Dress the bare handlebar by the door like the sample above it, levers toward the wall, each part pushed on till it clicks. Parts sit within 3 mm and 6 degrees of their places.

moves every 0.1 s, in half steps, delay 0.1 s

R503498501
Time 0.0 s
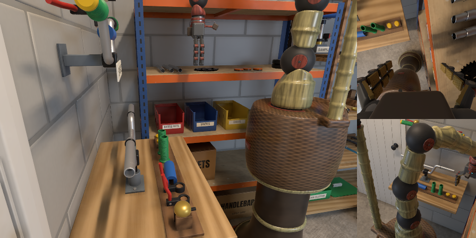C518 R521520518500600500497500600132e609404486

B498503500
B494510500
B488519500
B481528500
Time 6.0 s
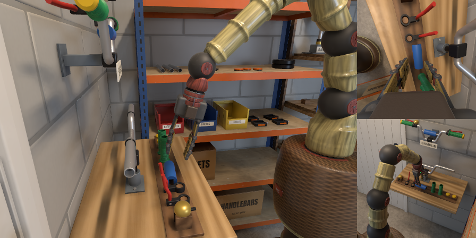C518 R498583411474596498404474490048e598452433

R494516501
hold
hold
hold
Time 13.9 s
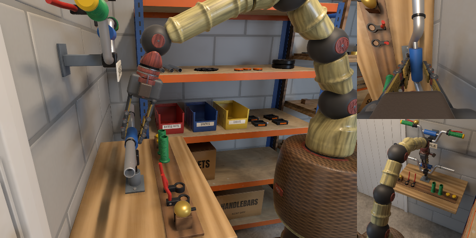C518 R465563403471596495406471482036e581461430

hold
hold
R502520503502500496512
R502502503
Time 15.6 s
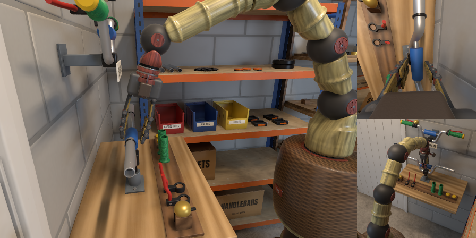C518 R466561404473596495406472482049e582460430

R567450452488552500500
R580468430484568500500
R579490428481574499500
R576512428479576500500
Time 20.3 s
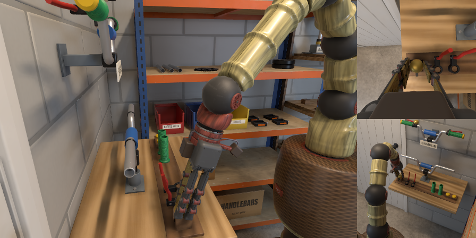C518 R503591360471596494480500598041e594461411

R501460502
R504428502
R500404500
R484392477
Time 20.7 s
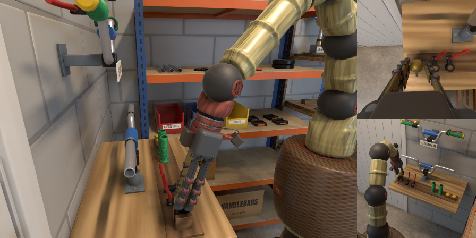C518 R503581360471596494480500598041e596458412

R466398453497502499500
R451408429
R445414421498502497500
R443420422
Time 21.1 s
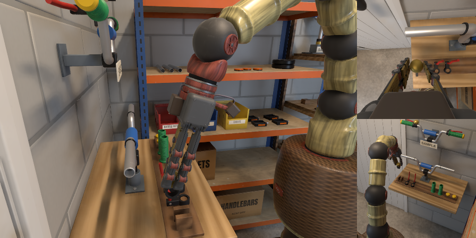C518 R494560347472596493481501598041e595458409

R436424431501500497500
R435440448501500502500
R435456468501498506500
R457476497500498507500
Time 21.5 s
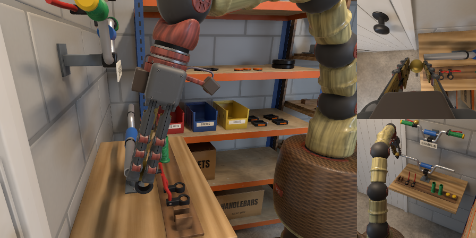C518 R482549336473596494481500598041e587465403

R479486515
R497492518
R502494511499500503500
hold
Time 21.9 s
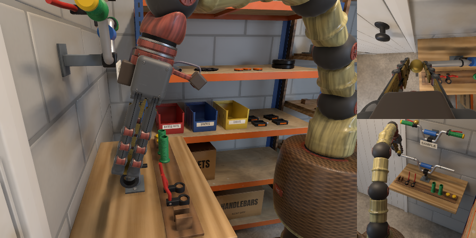C518 R477547338471595494480500598041e584467402

hold
hold
R501496506500500500490
R502496511500502500490
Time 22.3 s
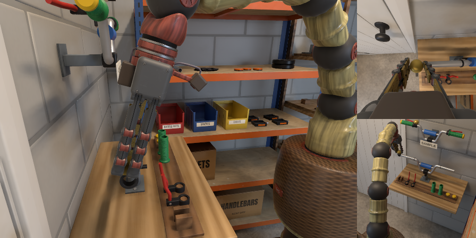C518 R477547337470595494480500598041e584467402

R501496513500502500490
R499494514
R499494514
R499496514
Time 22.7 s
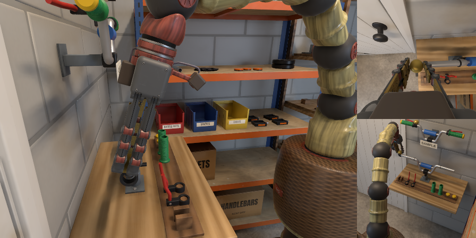C518 R477547340470595494481500598041e584467403

R502496515
R502496515
hold
R501498506
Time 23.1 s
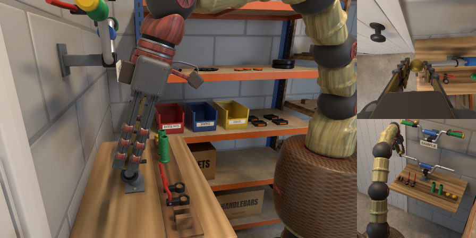C518 R476547342470595494481500598040e585466404

hold
hold
hold
R500496516503498501500
R496494533505498501500
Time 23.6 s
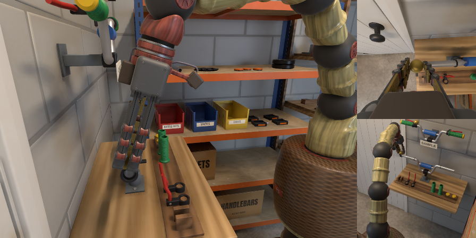C518 R476547342470595495481500598040e585466404

R493494548504498502500
R491496556
R491496561
R491496561
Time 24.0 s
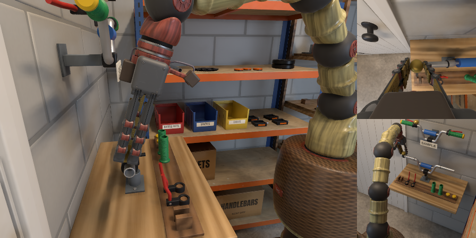C518 R475547350469595496480497598040e585464408

R490496559
R492496558
R492496558
R492496558
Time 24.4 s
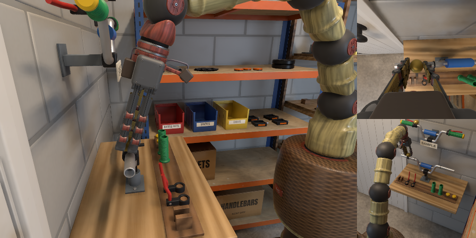C518 R472547362469595496480498598041e586462413

R491496552503500501500
R493498543
R495504535511500503500
R497512530516502504500
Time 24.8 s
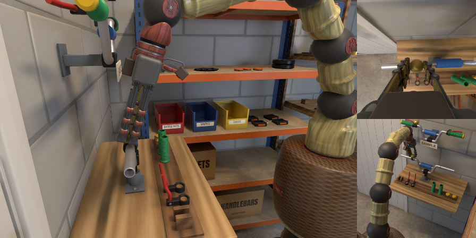C518 R470547372469595497480496598041e586460418

R498518532524502505500
R496522537524500502500
R494522538
R495520535
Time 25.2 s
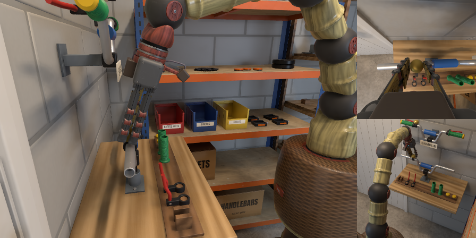C518 R470548372466594505480488597041e586461416

R495520535512502500500
hold
hold
R499508522495502496515
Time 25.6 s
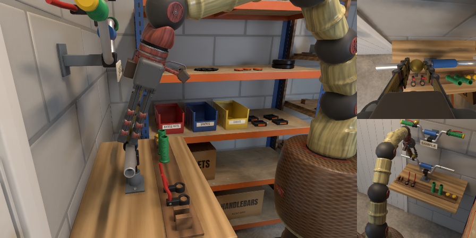C518 R470548373466594505480488597041e586461416

R501498509484502493500
R501494506485502495500
hold
hold
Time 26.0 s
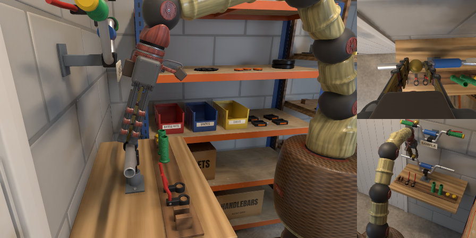C518 R470548374470595495480499598053e586460419

R504490495
hold
hold
hold
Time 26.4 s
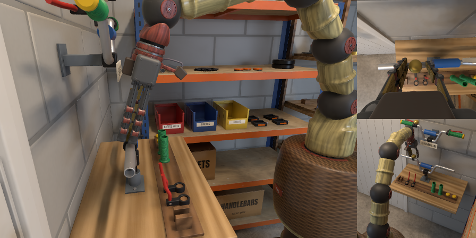C518 R470547373469595496480497598056e586460419

hold
R509476504500500500495
R519462505499496498500
R546470515488476488500
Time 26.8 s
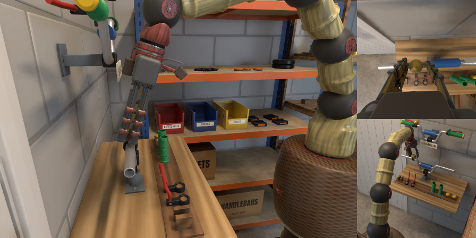C518 R470545373470595497480497598056e588458419

R568502530477454476500
R571526542464442475500
R559538545458440480500
R546548547457444490500
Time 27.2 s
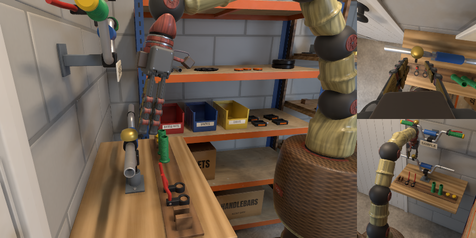C518 R482546379486595474453517586051e590455429

R538550549454448501500
R532552555453454511500
R525552559451460519500
R520556562451468527500
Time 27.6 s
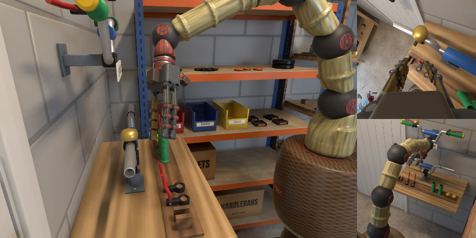C518 R489555387498584447429536560051e588457438

R516560563453474534500
R511562563455484542500
R507558559458492548500
R504556554465500546500
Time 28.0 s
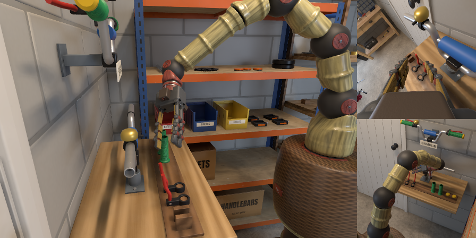C518 R491567399493561421412533534051e582463449

R499548542473506541500
R496534516486506527500
R496520493495504515500
R498506485
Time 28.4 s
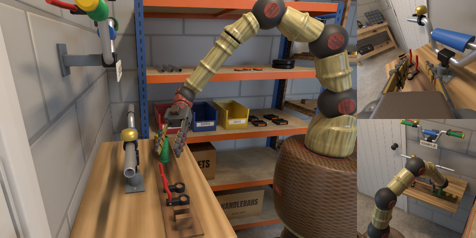C518 R491578408477541411406515531051e578472457

hold
hold
hold
hold
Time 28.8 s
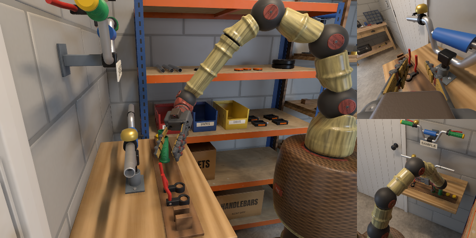C518 R491579405476540412406513531051e577473456

R497506483500500500477
R493512465
R489520449
R489518449
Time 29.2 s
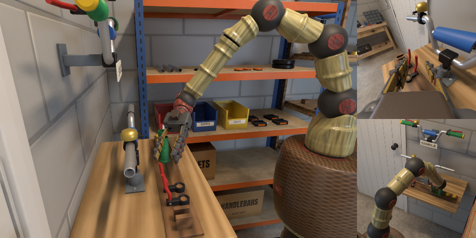C518 R490580402476540412406513531050e576474455

R492516458
R495510473
hold
hold
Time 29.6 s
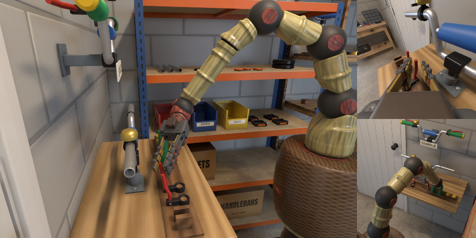C518 R487584394476540412406513531028e573476451

hold
R501496502
hold
hold
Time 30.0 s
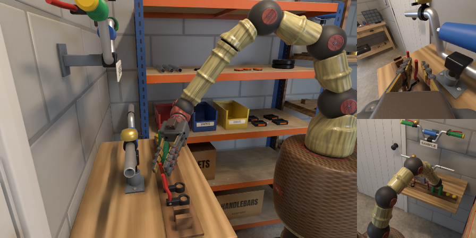C518 R488584393476540412406513531028e573477450

R501496502499500498472
hold
hold
R504496502
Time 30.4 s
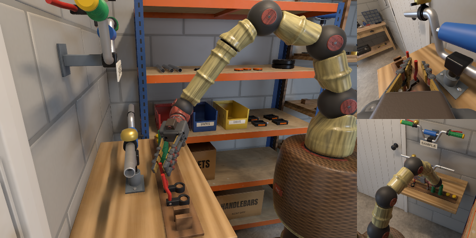C518 R487584393476540411406514531028e573477450

hold
hold
hold
hold
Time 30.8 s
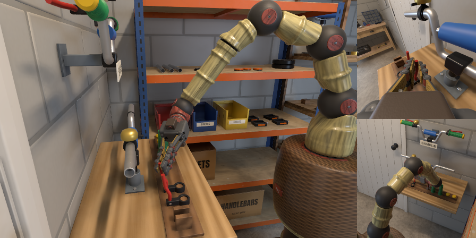C518 R487584393476540411406514531010e573477450

hold
R501496502
hold
R501492502
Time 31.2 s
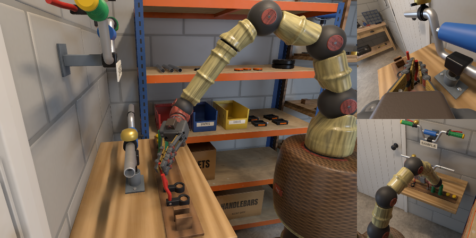C518 R487584393477540411406514531009e573477450

R503472501
R506448494503496501500
R524428458516476491500
R544426416533454481500
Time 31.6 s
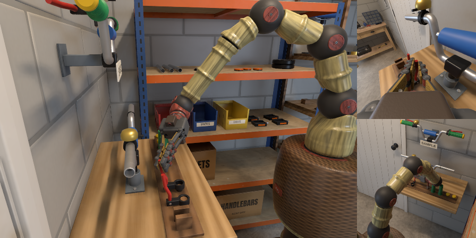C518 R487580393477540411406514531009e575474450

R543438380553446476500
R531456366570452477500
R510468359579470488500
R492474359580486502500
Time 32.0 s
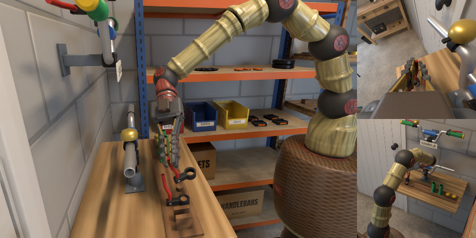C518 R495568369515573433403523504009e577467429

R477478358576498518500
R466482362570504533500
R454482367564508550500
R446480372560510562500
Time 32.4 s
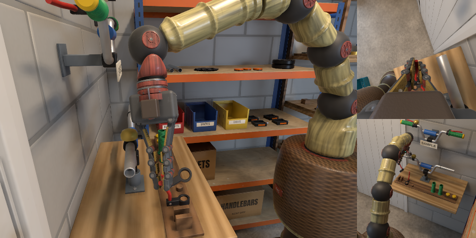C518 R491565344508596474401511510009e577471409

R438470386554508573500
R432462403550506577500
R433452430543502574500
R442448453537498567500
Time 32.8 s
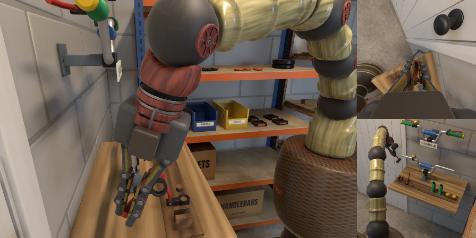C518 R476559319458589516411456508009e582487379

R460458484523496547500
R479474508512498525500
hold
R499496510
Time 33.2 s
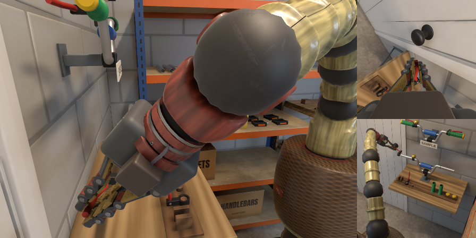C518 R469553315435571528426433499009e584490375

R502498503501500502500
hold
hold
hold
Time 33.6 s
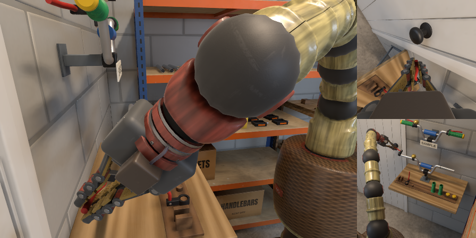C518 R469553315435570528426432499009e584490375

hold
hold
R503496505
hold
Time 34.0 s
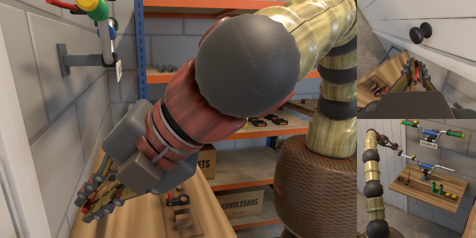C518 R469553316435571528426432499009e584490375

hold
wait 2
R506496506
R505496509501502502500
R504496511
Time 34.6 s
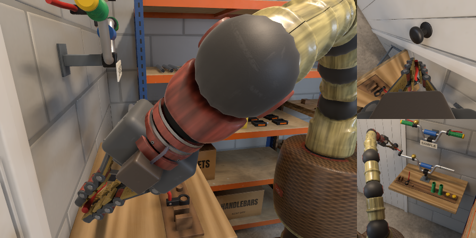C518 R469553316435571528426432499009e585489375

R503496512
R500496516
R500496516
R500496516
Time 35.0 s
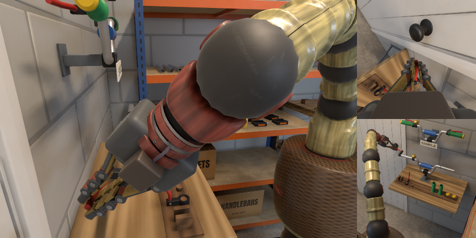C518 R469553318435570529427432499009e585488376

R500496516
R499496519
hold
R501498518
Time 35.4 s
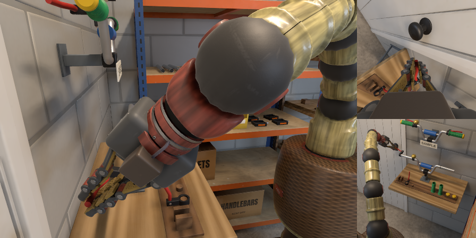C518 R469553319434570528427432500009e585487378

R503496505502500499500
R503498505
hold
hold
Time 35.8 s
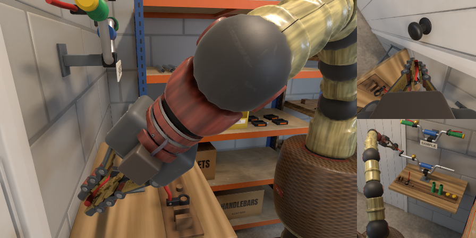C518 R468553319435571528427432501009e585487378

hold
hold
R504500502504500500500
R505500497
R504498495
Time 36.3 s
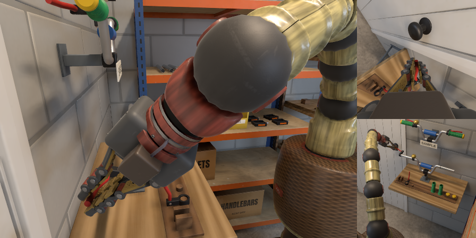C518 R469553319435570528427432500009e585487377

hold
hold
R504496502
hold
hold
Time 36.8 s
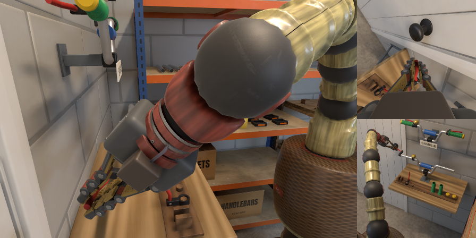C518 R469553318435570529426432499009e584489376

hold
R504494500
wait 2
R504496502
hold
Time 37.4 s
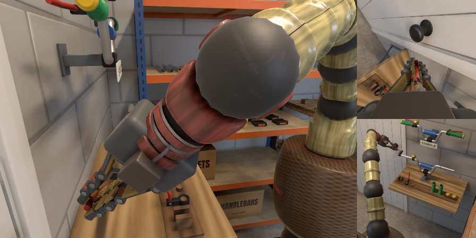C518 R469553317435570529426432499009e584489375

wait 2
R502500503498498501500
R501502506
R500500512
R500496516
R500496516
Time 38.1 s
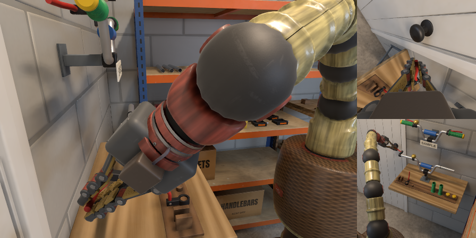C518 R469554318434570528427432499009e585488376

R502496515
R501496513
R500496512
hold
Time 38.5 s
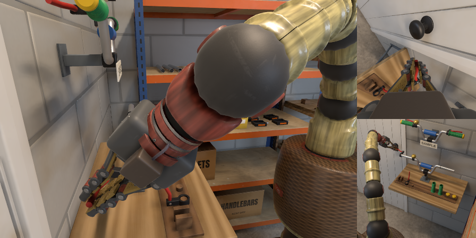C518 R468554320434570528427432499009e585487378

hold
hold
R498498524499498491500
R493500548499498482500
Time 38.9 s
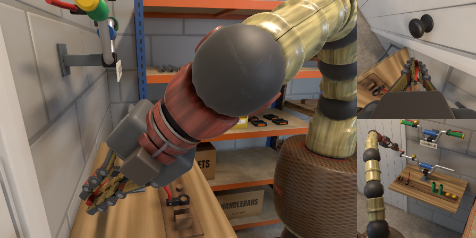C518 R468554321435570528426432499009e585487378

R487504568501498474500
R485504574503500473500
R485508574505500474500
R487508573506500475500
